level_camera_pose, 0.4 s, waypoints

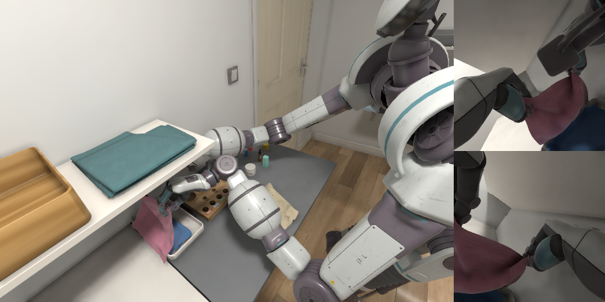R -399 564 601, -59 74 -33, -65 -68 -36, 0, tips 18 48 154, 30 59 154, 5 60 154. L -258 567 491, -57 75 -32, 66 66 37, 0, tips 22 -52 150, 29 -69 153, 6 -68 152. Base. Camera 755, -5 57 82, 100 9 0
R400641400441574467435432464000t500500500i500500500m500500500 L436642373443575468566566537000t500500500i500500500m500500500 B500500500

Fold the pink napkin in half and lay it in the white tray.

R402642402443576468434435464000t504519494i499490495m500495498 L437643374444577469567564538000t501492497i500508497m500500501
